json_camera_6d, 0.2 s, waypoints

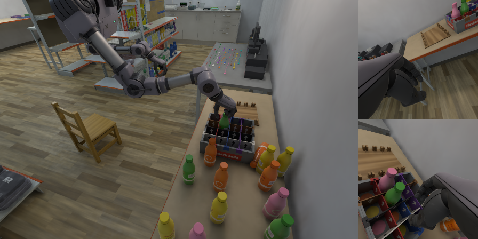R 216 -19 842, 2 77 63, 98 -14 14, 39, tips 15 20 124, 23 74 126, 5 74 125, -11 40 66, -27 38 60. L -137 -336 1283, 7 85 53, -100 4 7, 20, tips 15 -29 124, 22 -64 125, 5 -65 125, -11 -41 66, -27 -38 60. Base. Camera 1496, -2 -78 -62
{"right": {"position": [0.216, -0.019, 0.842], "rotation": [-0.196, -0.618, 0.762, 0.980, -0.140, 0.139], "gripper": 0.039, "thumb": [0.015, 0.020, 0.124], "index": [0.023, 0.074, 0.126], "middle": [0.005, 0.074, 0.125], "ring": [-0.011, 0.040, 0.066], "little": [-0.027, 0.038, 0.060]}, "left": {"position": [-0.137, -0.336, 1.283], "rotation": [-0.042, 0.533, -0.845, -0.997, 0.036, 0.072], "gripper": 0.020, "thumb": [0.015, -0.029, 0.124], "index": [0.022, -0.064, 0.125], "middle": [0.005, -0.065, 0.125], "ring": [-0.011, -0.041, 0.066], "little": [-0.027, -0.038, 0.060]}, "base": [0.000, 0.000, 0.000]}

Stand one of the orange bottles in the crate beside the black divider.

{"right": {"position": [0.187, 0.016, 0.802], "rotation": [-0.196, -0.613, 0.766, 0.980, -0.138, 0.141], "gripper": 0.039, "thumb": [0.015, 0.019, 0.124], "index": [0.023, 0.074, 0.126], "middle": [0.005, 0.074, 0.125], "ring": [-0.012, 0.040, 0.065], "little": [-0.027, 0.038, 0.059]}, "left": {"position": [-0.137, -0.335, 1.283], "rotation": [-0.041, 0.534, -0.845, -0.997, 0.037, 0.072], "gripper": 0.021, "thumb": [0.015, -0.029, 0.124], "index": [0.022, -0.065, 0.125], "middle": [0.005, -0.065, 0.125], "ring": [-0.011, -0.041, 0.066], "little": [-0.027, -0.038, 0.060]}, "base": [0.000, 0.000, 0.000]}
